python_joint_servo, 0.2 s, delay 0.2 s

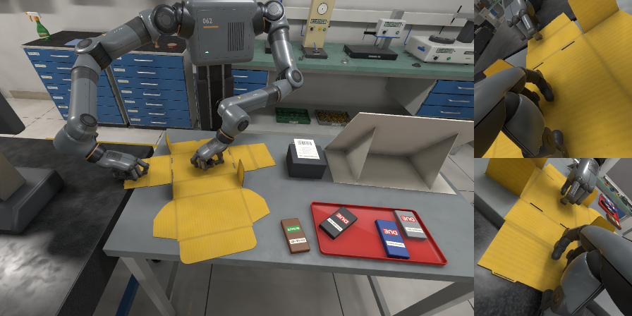R joints 14 73 -27 81 119 -68 -89, 472 -429 2, 3 8 -100, 23 97 8, 29, tips 17 14 108, 27 77 109, 6 44 75, -13 40 67. L joints 45 14 -63 85 55 -55 -16, 488 -161 2, 1 0 -100, -12 99 0, 28, tips 17 -16 107, 27 -76 108, 6 -44 75, -13 -41 67. Torso joints 717. Base. Camera 1089 -255 584, -71 24 -66, 30 95 3
right.servo_j([0.239, 1.266, -0.466, 1.407, 2.075, -1.187, -1.553])
right.gripper.move(0.029)
right.move_thumb(0.017, 0.014, 0.108)
right.move_index(0.027, 0.077, 0.109)
right.move_middle(0.006, 0.044, 0.075)
right.move_ring(-0.013, 0.040, 0.067)
left.servo_j([0.788, 0.236, -1.096, 1.476, 0.968, -0.964, -0.284])
left.gripper.move(0.028)
left.move_thumb(0.017, -0.016, 0.107)
left.move_index(0.027, -0.076, 0.108)
left.move_middle(0.006, -0.044, 0.075)
left.move_ring(-0.013, -0.041, 0.067)
torso.move(0.717)
base.move(0.000, 0.000, 0.000)

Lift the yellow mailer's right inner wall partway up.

right.servo_j([0.219, 1.256, -0.415, 1.402, 2.154, -1.221, -1.579])
right.gripper.move(0.018)
right.move_thumb(0.018, 0.016, 0.108)
left.servo_j([0.780, 0.234, -1.103, 1.457, 0.971, -0.950, -0.298])
left.gripper.move(0.029)
left.move_thumb(0.017, -0.016, 0.108)
left.move_index(0.027, -0.078, 0.110)
left.move_middle(0.006, -0.044, 0.074)
torso.move(0.716)
base.move(0.000, 0.000, -0.001)
